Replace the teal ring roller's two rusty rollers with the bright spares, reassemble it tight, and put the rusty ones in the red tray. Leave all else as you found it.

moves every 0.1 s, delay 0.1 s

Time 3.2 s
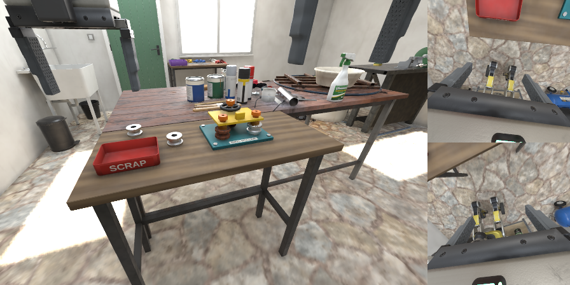C531 R540507313500600500599500517110e591480271 L454519323500600500599500517110e420479261 E490530

hold
B500500497
B501500489
B502500477
R501500500 B504500466
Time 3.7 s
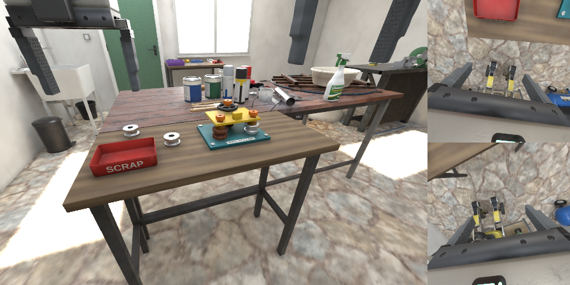C531 R540507313500600500599500517110e591480271 L454519323500600500599500517110e420478261 E490530

L501500500 B505500456
B506500447
L501500500 B506499439
R501500500 L501500501 B507499433
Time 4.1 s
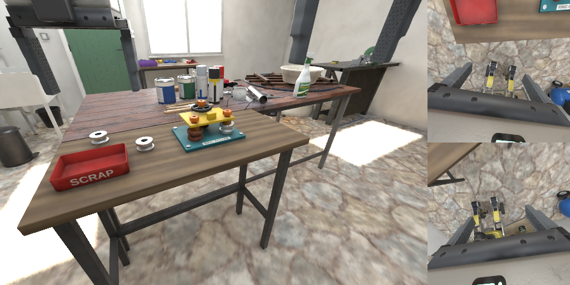C531 R540507313500600500599500517110e592480271 L454519323500600500599500517110e421478261 E490530

B507500428
B507500425
B508499423
B508499423
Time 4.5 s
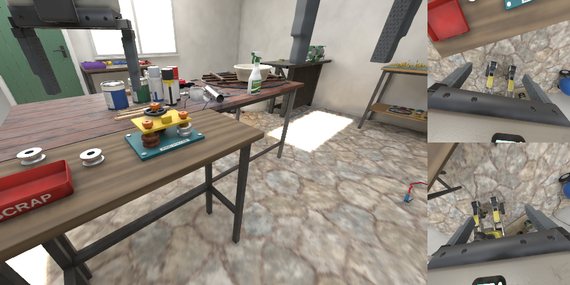C530 R540507313500600500599500517110e592481271 L454519323500600500599500517110e421479261 E490530

B508500425
B507500430
B506499435
B506499441
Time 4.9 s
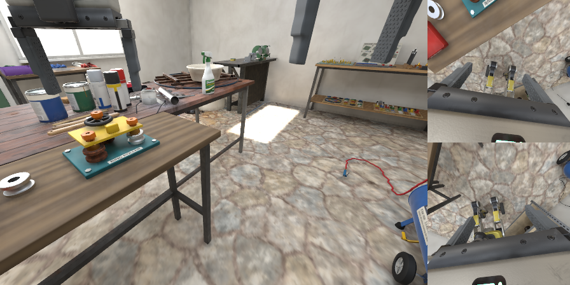C531 R540507313500600500599500517110e592481271 L454519323500600500599500517110e421479261 E490530

B505500449
R499500500 B504500459
L499500499 B503500469
B502500480
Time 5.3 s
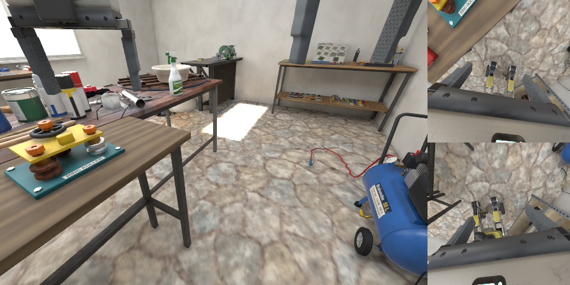C531 R540507313500600500599500517110e592481271 L454519323500600500599500517110e421479261 E490530

R499500500 B501500491
L499500499 B504500499
R499500500 B513500502
B523500502
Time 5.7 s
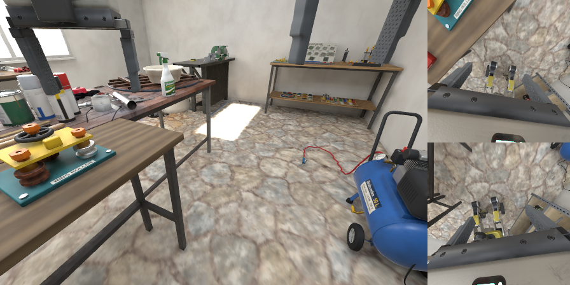C530 R540507313500600500599500517110e591481272 L454519323500600500599500517110e420479261 E490530

B533500503
B542500504
B550500504
B556500505
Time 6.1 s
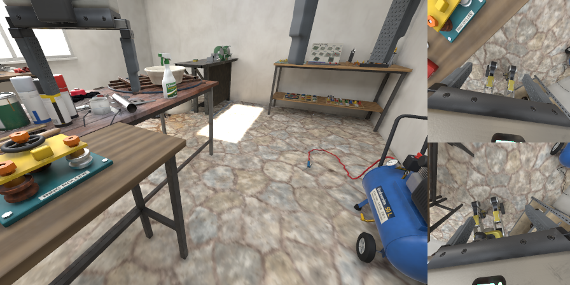C530 R540507313500600500599500517110e591480271 L454519323500600500599500517110e420479261 E490530

L500500501 B561501505
B564501506
B566500506
B566500506
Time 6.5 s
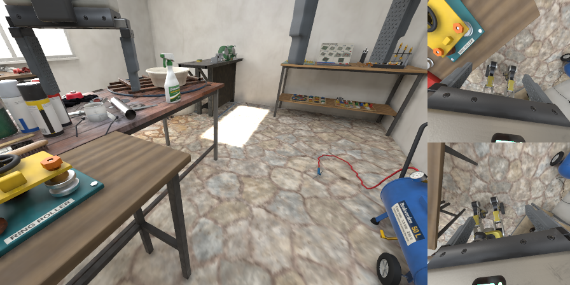C531 R540507313500600500599500517110e592480271 L454519323500600500599500517110e420479261 E490530

B564500506
B560500505
B556500505
B549501505
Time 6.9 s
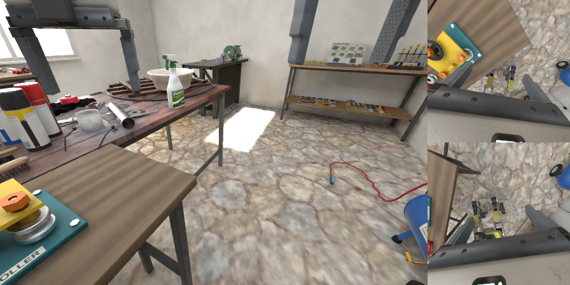C531 R540507313500600500599500517110e591480271 L454519323500600500599500517110e420479261 E490530

B542501504
B533500503
B523500502
B513500501
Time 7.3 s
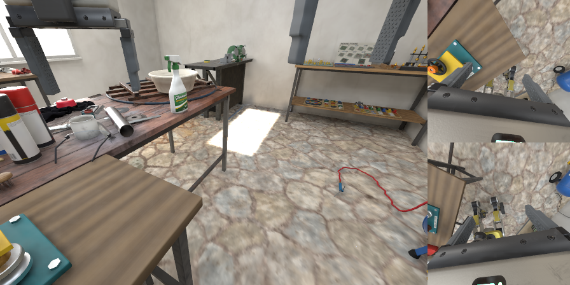C531 R540508313500600500599500517110e591480271 L454519323500600500599500517110e420478260 E490530

B504500502
B500500508
B499500518
B500500529
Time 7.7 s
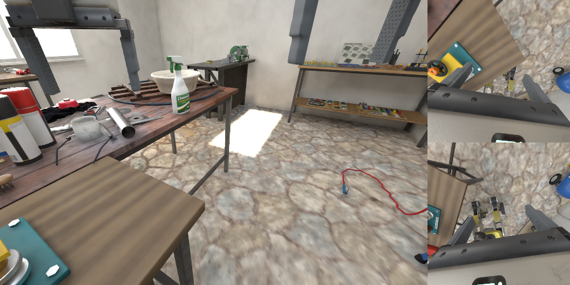C530 R540507313500600500599500517110e591480271 L454519323500600500599500517110e420479261 E490530

R499500501 L499500500 B500500539
L499500500 B501500548
B501500556
L499500500 B500500563
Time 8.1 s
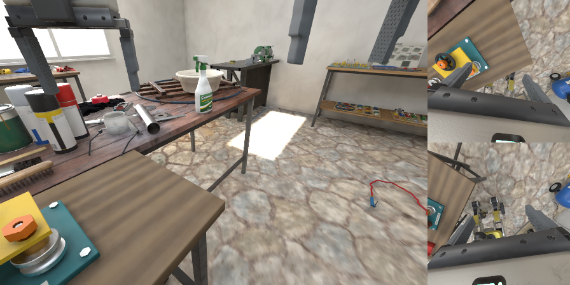C531 R540507314500600500599500517110e591480271 L454519323500600500599500517110e420479261 E490530

B500500569
L499500499 B500500573
R499500500 B500500576
R499500500 B500500577
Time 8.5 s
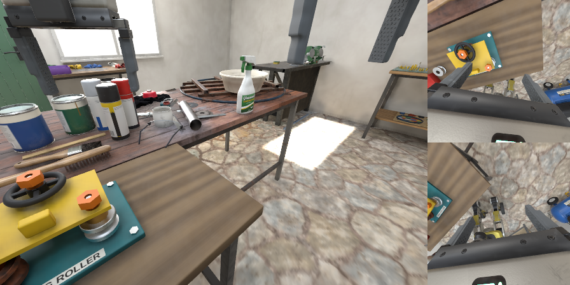C531 R540507313500600500599500517110e591480271 L453519323500600500599500517110e420479260 E490530

B500500577
B500500575
B500500572
B500500568
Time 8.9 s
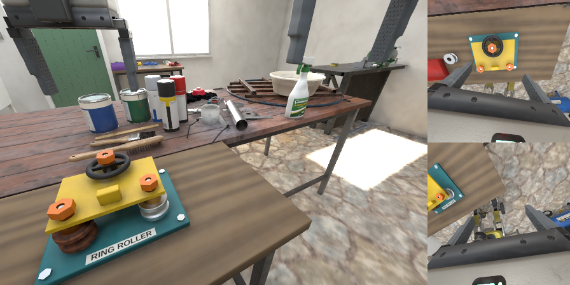C531 R540507314500600500599500517110e591480271 L453519323500600500599500517110e420479261 E490530

B500500562
B500500555
R501500500 L501500500 B500500547
B500500537
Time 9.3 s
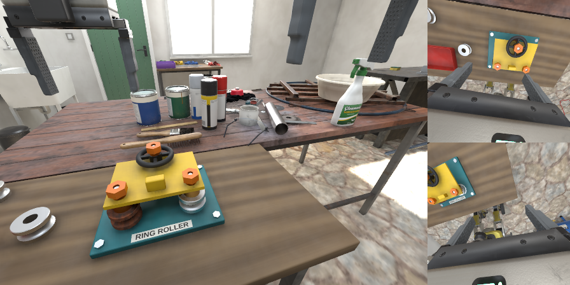C531 R540507314500600500599500517110e591480271 L453519323500600500599500517110e420479261 E490530

B500500527
B500500517
R501500499 L501500501
hold
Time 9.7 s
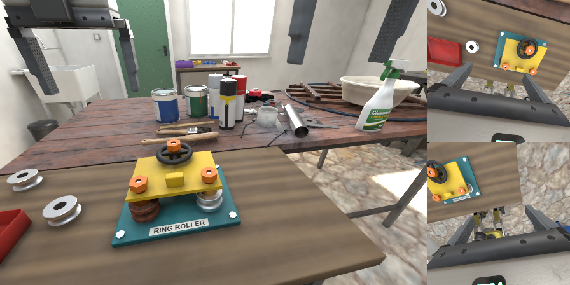C531 R540507313500600500599500517110e591480271 L454519323500600500599500517110e420479261 E490530

R501500500 L501500500
hold
hold
E506508
E521527
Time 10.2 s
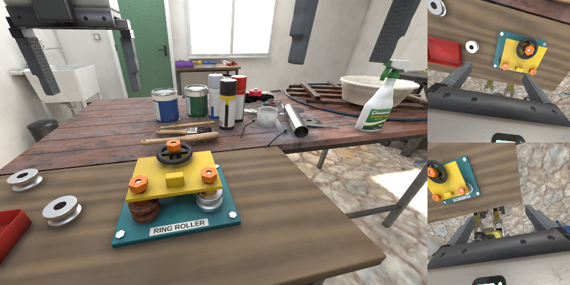C531 R540507313500600500599500517110e591480271 L454519323500600500599500517110e420479261 E490530

E537548
E541554
E530540
hold
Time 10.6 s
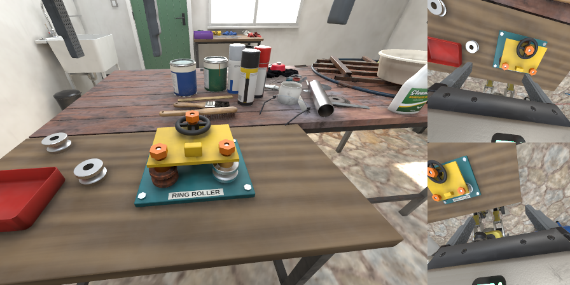C541 R551504308500600500600500503110e596477259 L467515330500600500600500503110e425475273 E498540

hold
hold
hold
hold
hold
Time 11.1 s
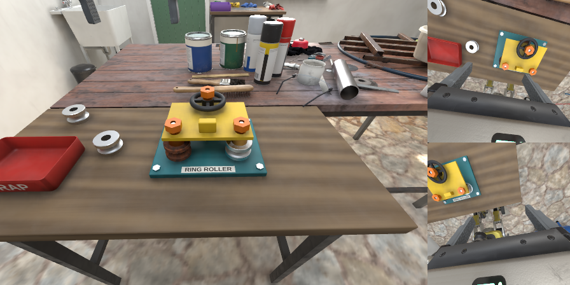C544 R554503307500600500600500500110e597476256 L471514331500600500600500500110e427474276 E500543

R498504501500514500496e502503504 L504513495500500500484
R496509503500529500490e503505506 L509527490500501500460e487507504
R495514504500539500500e503506507 L512538487
R494516505500546500494e502504506 L513544484500502500470
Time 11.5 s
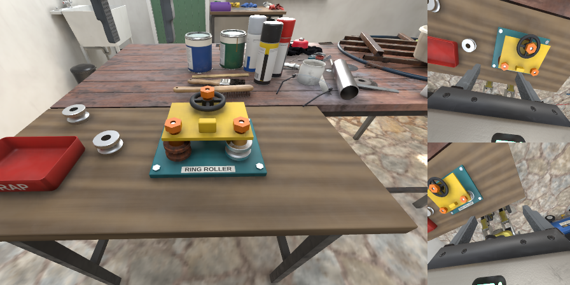C544 R553506308500600500593500463100e598478258 L474525327500600500600500499070e423476277 E500543

R494516505500550500500e502503505 L514546483
R494516505500551500493e501503505 L514544483500501499497
R494516505500551500500e501504505 L512535487500501499500
R494516505500551500494e502505507 L508525491
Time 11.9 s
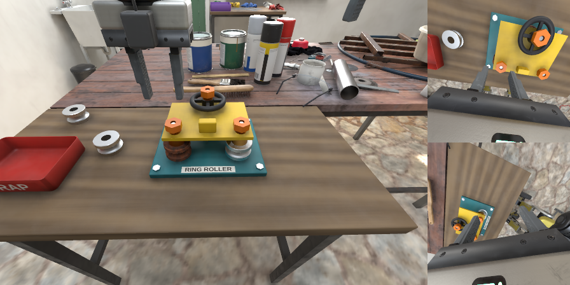C544 R550514310500600500541500409087e598479261 L480543320500600500600500497044e422478278 E500543

R494516505500551500500e501503506 L504513495
R494516505500551501494e500503505 L501504498
R494516505501551500500e501505507
R494516505501551500494e500504506
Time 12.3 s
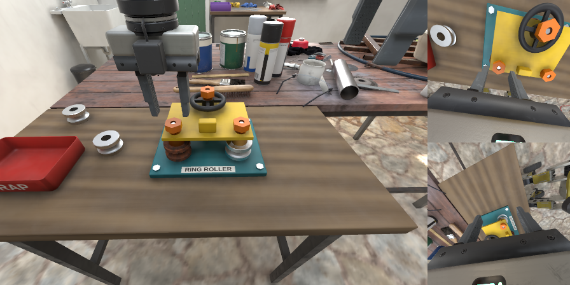C544 R547521312500600500465500406075e599481264 L481547319500600500600500496044e422478279 E500543

R493516505500550500500e499502506
R494516505500550500494e498501505
R494517505500551500500e499504507
R494516505500551500493e498504507
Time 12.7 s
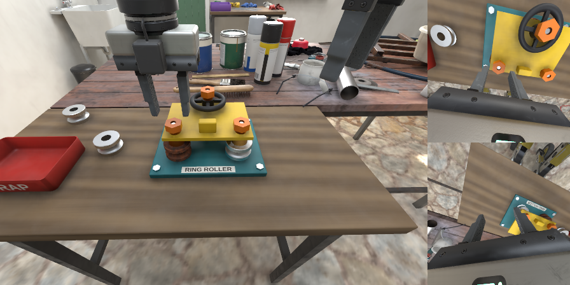C544 R544528314500600500410500457063e598482267 L481547319500600500600500496044e422478279 E500543

R493516505500551500500e498503507
R494516504500551500494e497501506
R494516505500551500500e498502507
R494516505500551500494e497502507
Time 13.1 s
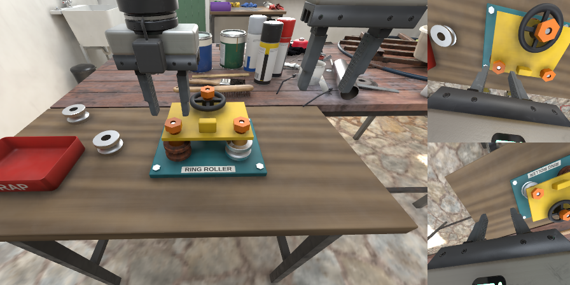C544 R542536317500600500405500533050e596483270 L481547319500600500600500496044e422478279 E500543

R493517505500550500500e496502506
R493517505500546500500e495502507
R493519506500529500500
R493520506501511500500
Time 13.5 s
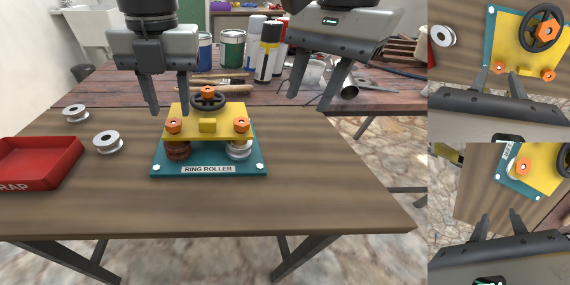C544 R539543319500600500443500582044e594484273 L481547319500600500600500496044e422478279 E500543

R495513504
R498504501500500500500
hold
hold
L500506500500497500497
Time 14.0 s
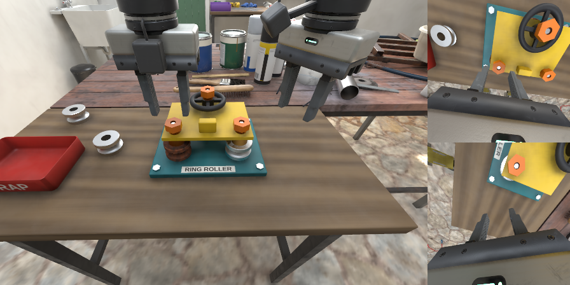C544 R537547320500600500445500583044e593484275 L481547319500600500600500496044e422478279 E500543

L500512500499495501500
L501519500499496501500
L501523500
L500515500
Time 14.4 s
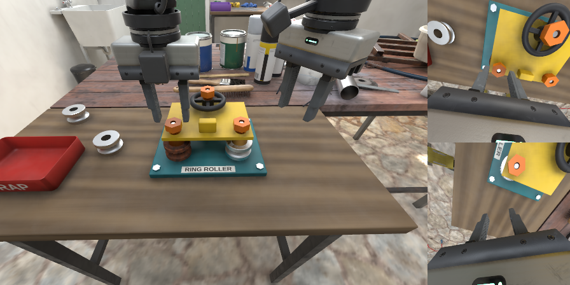C544 R537547320500600500444500583044e593484275 L481553319499600499600501502041e423480281 E500543

L500505500
hold
L500500500500500500460
hold
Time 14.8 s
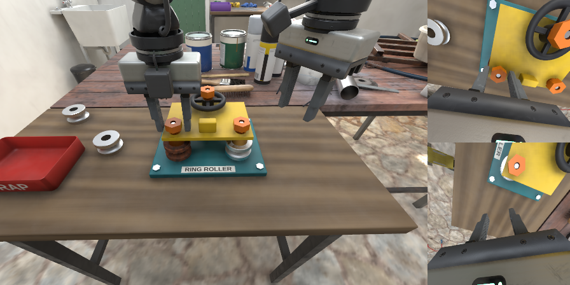C544 R537547320500600500444500583044e593484275 L481556319500600500600500502041e423480282 E500543

hold
hold
L500499500500496499500
L500499500501477499500
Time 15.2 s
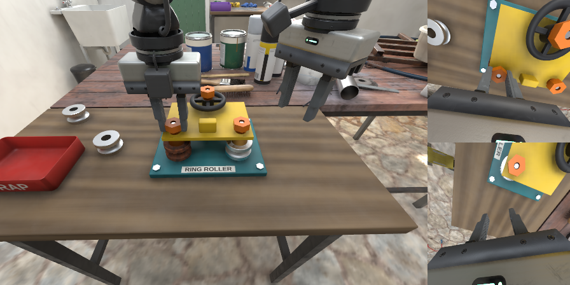C544 R537547320500600500444500583044e593484275 L481556319499600499600501502028e423480282 E500543

L500499500501457500500e502497497
L500499500501449500500e500500500
L500499500501447500500e499500500
L500499500501446500500e499500500
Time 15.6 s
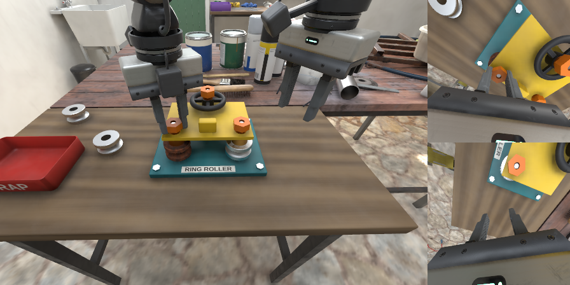C544 R537547320500600500444500583044e593484275 L481556319500600499579501561028e424479281 E500543

L500499500501446500500e501499499
L500499500501446500500e502498498
L500499500500446501500e501499500
L500499500500447501500e500500501
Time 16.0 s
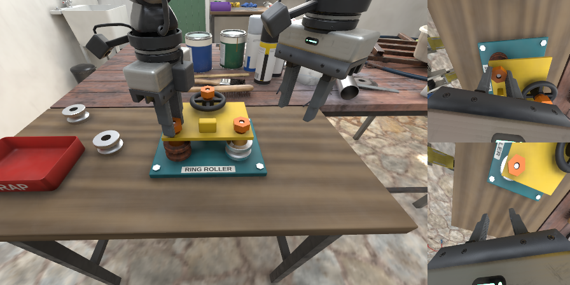C544 R537547320500600500444500583044e593484275 L481556319500600499509501600028e423479281 E500543

L500499500500447501500e502499499
L500499500500446501500e503499499
L500499500500446501500e501500500
L500499500500446501500e501500501
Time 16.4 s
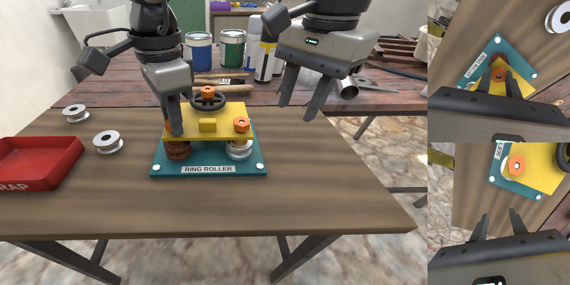C544 R537547320500600500444500583044e593484275 L481555319501600500434500575028e423479281 E500543

L500499500500446501500e502499500
L500499500499446501500e503499500
L500499501499446501500e502500501
L500499500499446501500e501501501
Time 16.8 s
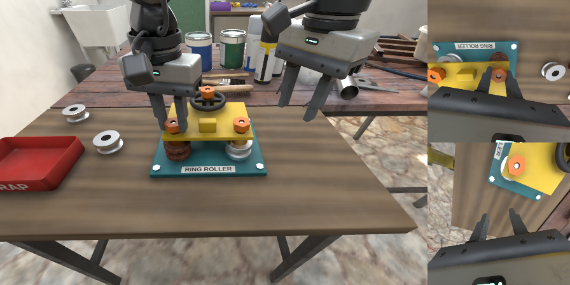C544 R537547320500600500444500583044e593484275 L481555319500600500400500503028e423479281 E500543

L500499500499446500500e502500501
L500499500499447500500e502499500
L500499500499447500500e501501502
L500499500499446500500e500502502
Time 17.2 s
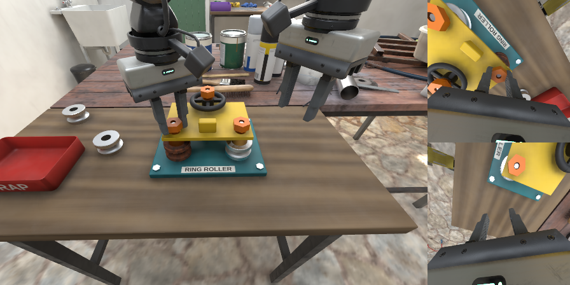C544 R537547320500600500444500583044e593484275 L481555319500600501429500429028e424479281 E500543

L500499500499446500500e502499499
L500499500499446500500
L500499500499450500500
L500499500499469499500
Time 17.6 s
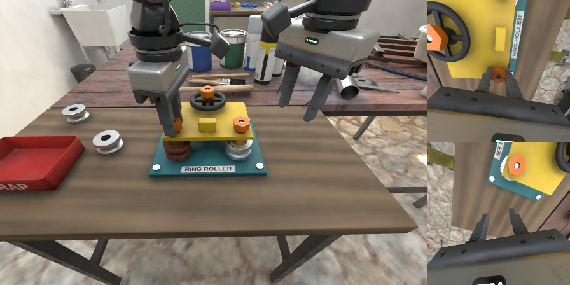C544 R537547320500600500444500583044e593484275 L481555319499600500503500400028e427476278 E500543

L500499500499489499500
hold
hold
L500499500499500499510
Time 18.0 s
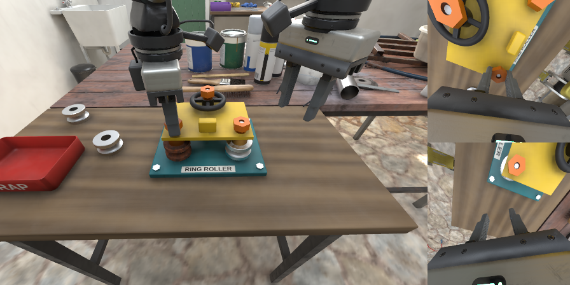C544 R537546320500600500444500583044e593484275 L481555319499600500521500402028e428475277 E500543

hold
L500500500
hold
L500501500500513500500
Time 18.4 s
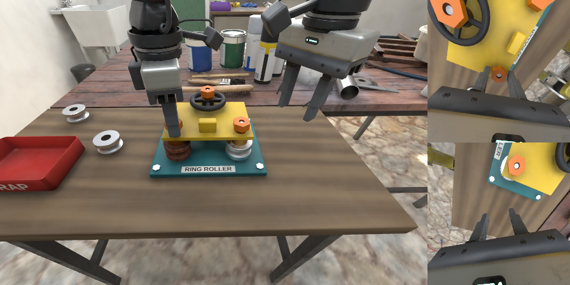C544 R537547320500600500444500583044e593484275 L481555319500600500521500402038e427475278 E500543

L500500500500534500500
L500500499500548500500
L500500500500552500500
L500500500500553500500
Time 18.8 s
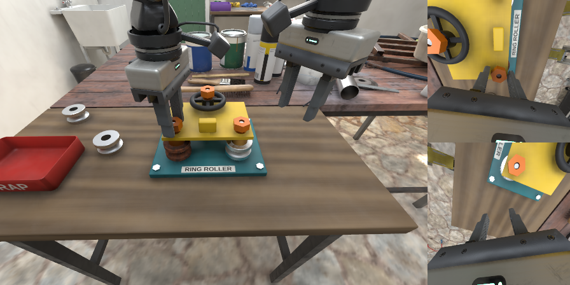C544 R537547320500600500444500583044e593484275 L481555319500600500459500409038e422481282 E500543

L500500500500552500500
L500500500500552500500e492512508
L500500500500553500500
L500500500500553500500
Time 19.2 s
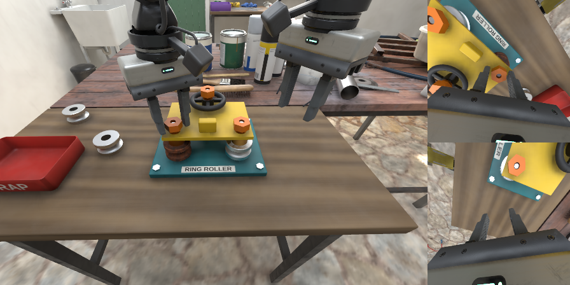C544 R537547320500600500444500583044e593484275 L481555319500600500406500466038e418487286 E500543

L500501500500553500500
L500500500500553500500
L500500500500552499500e495511506
L500500500500552499500
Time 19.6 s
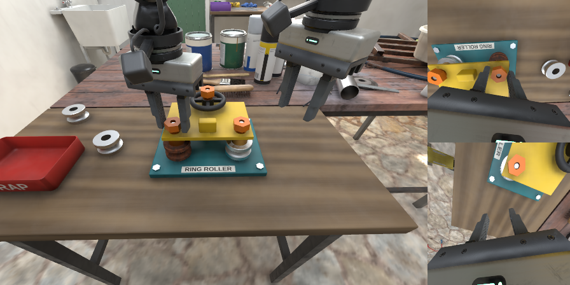C544 R537547320500600500444500583044e593484275 L481555319500600500411500545038e416493290 E500543

L500500500500553500500
L500500500500553500500
L500500500500553500500e498510505
L500500500500553500500
